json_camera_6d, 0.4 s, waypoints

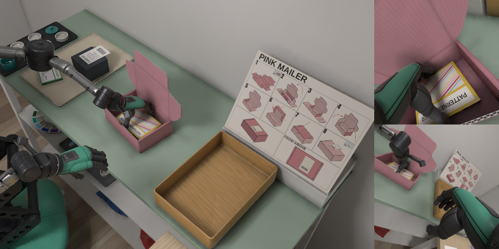R -286 130 1144, 19 52 83, 77 -61 20, 50, tips 15 14 125, 21 79 125, 4 79 125, -12 80 121, -28 82 109. L -182 -14 1494, 6 65 76, -73 55 -41, 96, tips 14 21 118, 21 -108 123, 4 -104 126, -12 -107 121, -27 -97 106. Base. Camera 1947, 0 -66 -75
{"right": {"position": [-0.286, 0.130, 1.144], "rotation": [-0.609, -0.601, 0.517, 0.769, -0.608, 0.199], "gripper": 0.050, "thumb": [0.015, 0.014, 0.125], "index": [0.021, 0.079, 0.125], "middle": [0.004, 0.079, 0.125], "ring": [-0.012, 0.080, 0.121], "little": [-0.028, 0.082, 0.109]}, "left": {"position": [-0.182, -0.014, 1.494], "rotation": [0.682, 0.530, -0.504, -0.730, 0.546, -0.412], "gripper": 0.096, "thumb": [0.014, 0.021, 0.118], "index": [0.021, -0.108, 0.123], "middle": [0.004, -0.104, 0.126], "ring": [-0.012, -0.107, 0.121], "little": [-0.027, -0.097, 0.106]}, "base": [0.000, 0.000, 0.000]}

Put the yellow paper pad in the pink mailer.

{"right": {"position": [-0.286, 0.130, 1.144], "rotation": [-0.609, -0.601, 0.517, 0.768, -0.608, 0.199], "gripper": 0.049, "thumb": [0.015, 0.014, 0.125], "index": [0.021, 0.079, 0.125], "middle": [0.004, 0.079, 0.125], "ring": [-0.012, 0.080, 0.121], "little": [-0.028, 0.082, 0.109]}, "left": {"position": [-0.196, -0.055, 1.445], "rotation": [0.675, 0.535, -0.509, -0.736, 0.539, -0.409], "gripper": 0.096, "thumb": [0.015, 0.016, 0.119], "index": [0.021, -0.102, 0.124], "middle": [0.004, -0.106, 0.124], "ring": [-0.012, -0.110, 0.119], "little": [-0.028, -0.106, 0.101]}, "base": [0.000, 0.000, -0.001]}
